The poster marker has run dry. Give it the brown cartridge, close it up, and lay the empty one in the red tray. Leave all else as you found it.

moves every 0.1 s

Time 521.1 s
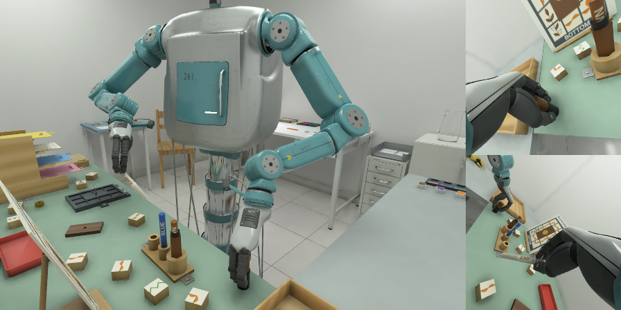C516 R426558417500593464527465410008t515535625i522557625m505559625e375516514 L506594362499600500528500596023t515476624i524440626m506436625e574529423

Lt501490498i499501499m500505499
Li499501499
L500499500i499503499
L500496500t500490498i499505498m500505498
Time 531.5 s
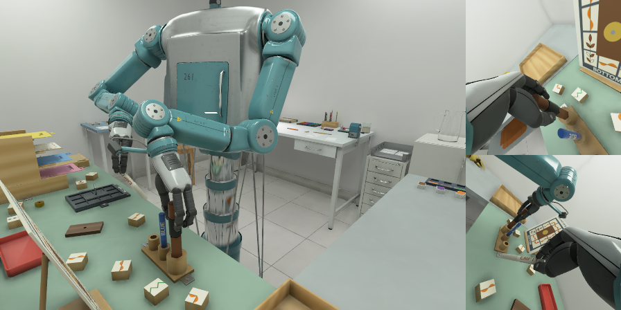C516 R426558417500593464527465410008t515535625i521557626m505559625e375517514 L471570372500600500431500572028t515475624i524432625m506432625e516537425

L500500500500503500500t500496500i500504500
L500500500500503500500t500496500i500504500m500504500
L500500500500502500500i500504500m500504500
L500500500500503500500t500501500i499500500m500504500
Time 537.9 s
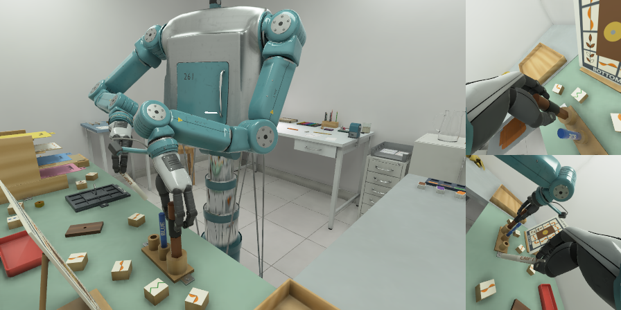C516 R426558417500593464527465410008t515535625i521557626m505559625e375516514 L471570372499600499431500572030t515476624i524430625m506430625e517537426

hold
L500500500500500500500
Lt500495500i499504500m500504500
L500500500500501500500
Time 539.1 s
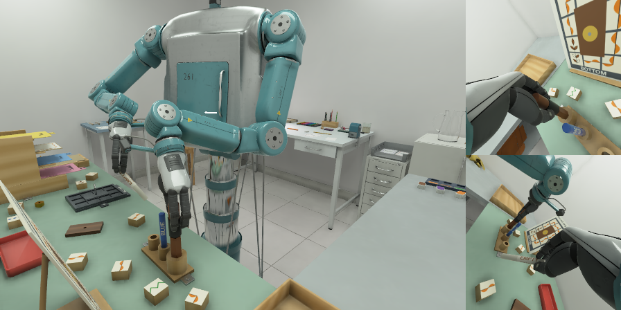C516 R426558417500593464527465410008t515535625i521557626m505559625e375516514 L471570372500600500456500590020t515470624i524435626m506436625e523538425

L500500499500550500500t500489497i499506498m500504498
L500501500500554500500t500488497i499507498m500505498
L500500500500554500500t501486496i499508498m500506498e556488479
L500500500500554500500t501484495i499509497m500506497
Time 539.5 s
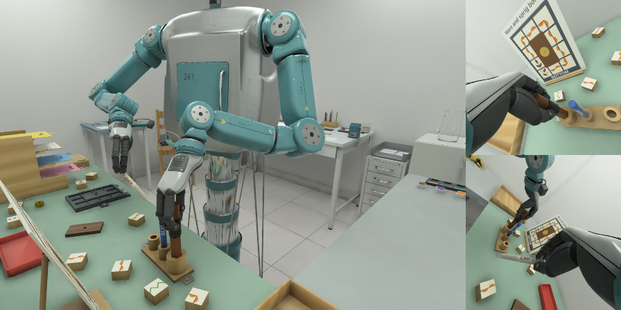C516 R426558417500593464527465410008t515535625i521557626m505559625e375517514 L471570372501600499532500595019t516470624i524435626m506437625e545537418

L499500500501555500500t501483494i499510497m500507497
L499500500501555501500
L499500500501554501500t501483495
L500500500501552501500
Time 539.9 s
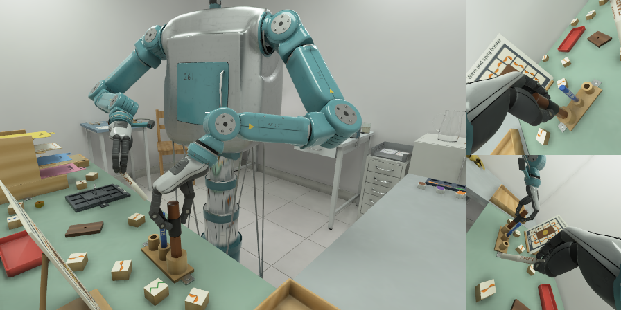C516 R426558417500593464527465410008t515535625i521557626m505559625e375517514 L471571373501600500590500543018t516470624i524436625m506437624e561525405

L500500500501551501500
L500500499500551500500
L500500499500552500500
L500500501500554500500
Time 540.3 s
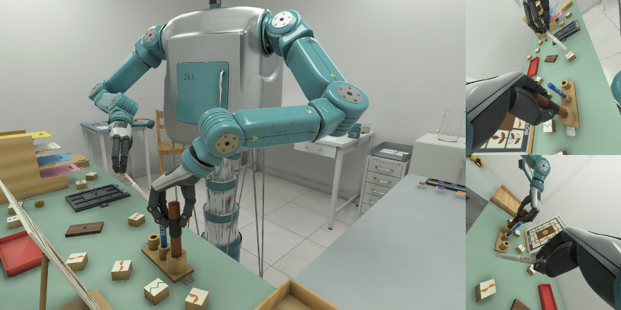C516 R426558417500593464527465410008t515535625i521557626m505559625e375517514 L471571372500600499595499470018t516470624i524435625m506437624e558515394

L500500501500555500500
L499500501501555500500
L499500501500554500500
L500500501500554500500
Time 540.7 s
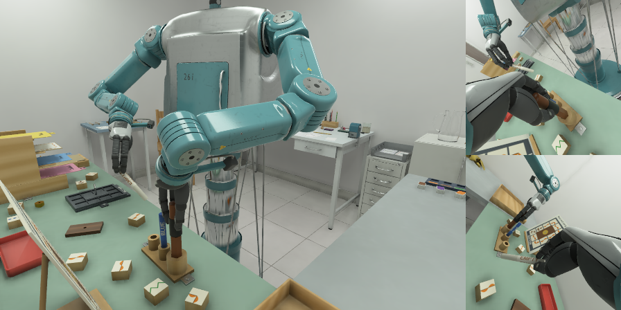C516 R426558417500593464527466410008t515535625i521557626m505559625e375517514 L471571372499600500545500411018t516470624i524436625m506437624e539511388

L500501501500555500500
L500501501499555499500
L500500500499551499500
L500500500499540499500
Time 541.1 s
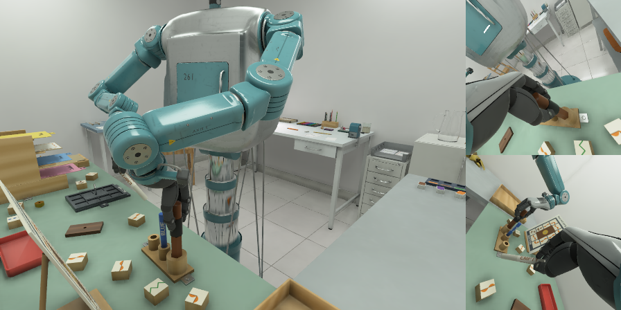C516 R426558417500593464527466410008t515535625i521557626m505559625e375517514 L471571372499600500472500404018t516470624i524435625m506437624e517505387

L501500500499526500500t500484495m500506498
L501500500499513500500t500488497i498506498m500504499
hold
hold
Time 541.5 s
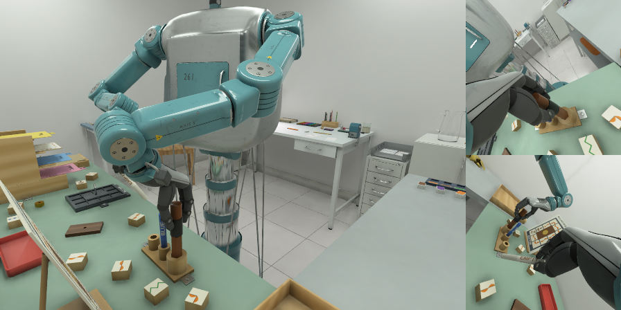C516 R426558417500593464527465410008t515535625i521557626m505559625e375517514 L471571372499600500456499410019t515470624i524435625m506437625e513504388

L500501500500499500500t500489497
L500501500500498500500t500495499i500503499m500502499
Rt501511497m500498500 L500500500500496500500t500501500i501500500m500499500
L500500500500494500500t500501500i500499500
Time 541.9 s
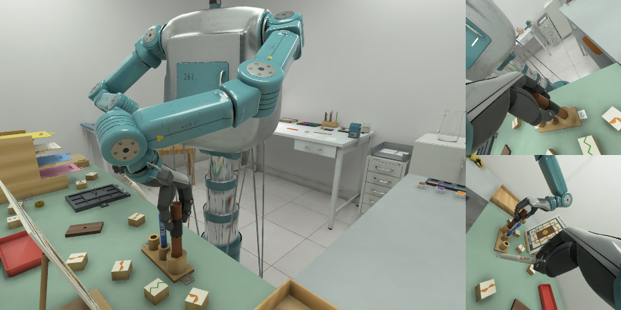C516 R426558417500593464527465410008t515535625i521557626m505559625e375517514 L471571372499600500460499409022t515472624i524434625m506436625e513504388

L500500500500486500500t500502500i500498500m500498500
L500500500500475500500t500502500i499497500m500498500
L500501500500462500500t500504500i500496500m500496500e530507496
L500501500501452500500i500498500
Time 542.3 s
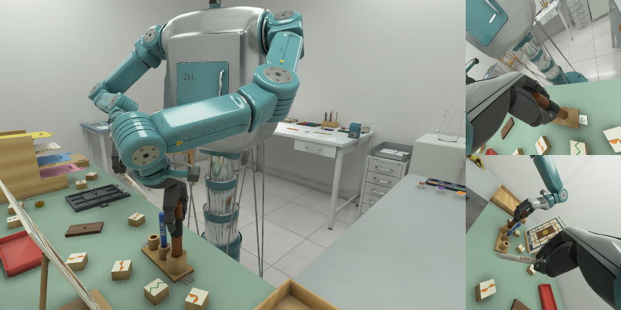C516 R426558417500593464527465410008t515535625i521557626m505559625e375517514 L471571372500600499502499400028t515475624i524431625m506432625e521506387

L500500500501447501500
L500500500500446501500m500498500
L501500500500447501500
L500500500500447501500e553510512
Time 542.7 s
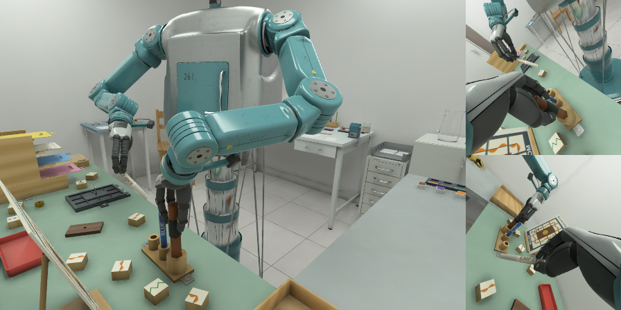C516 R426558417500593464527465410008t515535625i521557626m505559625e375516514 L471571372500600499572499430031t515476624i524430625m506430625e542513389

L500500500500446501500
L500499500500446501500
L499499500500448501500e532511521
Rt503511497 L499499501500449501500e520519526
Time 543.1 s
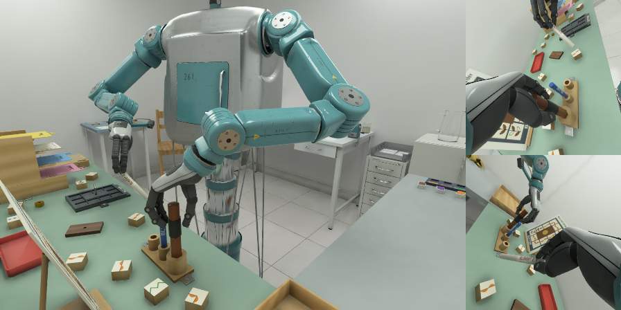C516 R426558417500593464527465410008t515535625i521557626m505559625e374517514 L471571372501600499600499500031t515476624i524430625m506430625e560516395

L500500501501448501500
L500500500500447501500
L499500499500446501500
L499500499500446500500
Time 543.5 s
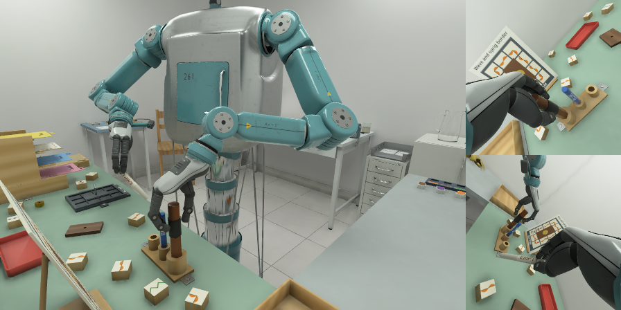C516 R426558417500593464527466410008t515535625i521557626m505559625e375517514 L471571372499600500572500570031t515476624i524430625m506430625e560527407

L500500500500446500500
L500501500500446500500
L500501500500445499500
L500501501500446499500e445511518
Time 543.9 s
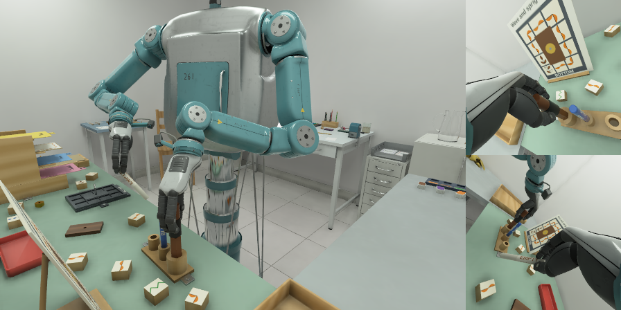C516 R426558417500593464527466410008t515535625i521557626m505559625e375517514 L471571372499600500501500600031t515476624i524430625m506430625e542538420

L500500502500446499500
L500500501501448499500e444498509
L499501502501457499500
L498500502501470499500
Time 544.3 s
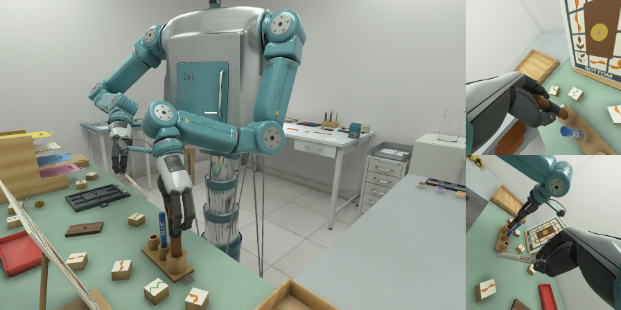C516 R426558417500593464527466410008t515535625i521557626m505559625e375517514 L471571372499600500438500578031t515476624i524430625m506430625e521538425

L499500501500484499500
L500500501
hold
hold
Lt500497500i500502500m500502500
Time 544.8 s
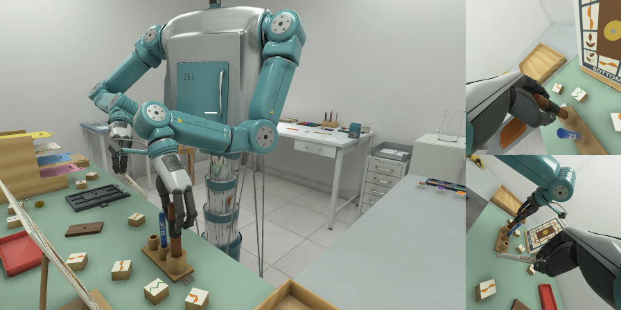C516 R426558417500593464527465410008t515535625i521557626m505559625e375517514 L471571372499600499431500572031t515476624i524430625m506430625e517537425

L500500500500502500500t500495500i500505500m500505500
L500500500500503500500t500495500
Lt500495500i500505500m500505500
L500500500500502500500t500501500i500501500m500505500
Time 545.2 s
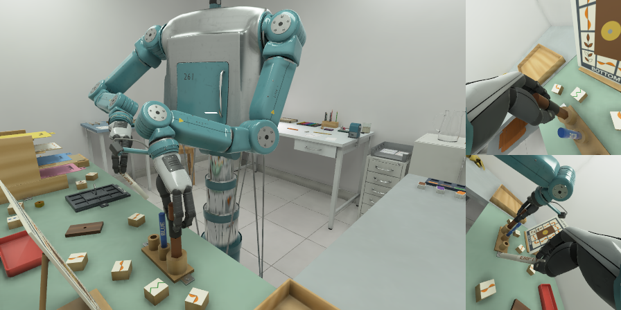C516 R426558417500593464527465410008t515535625i521557626m505559625e375517514 L471571372499600499433500574022t515472625i524435626m506435625e517537425

L500500500500504500500t500501500m500505500
L500500500500511500500t501496499i499503500m500501500
L500500500500519500500t501487497i499506499m500502499
Rm500497499 L500501499500534500500t501486497e535504492
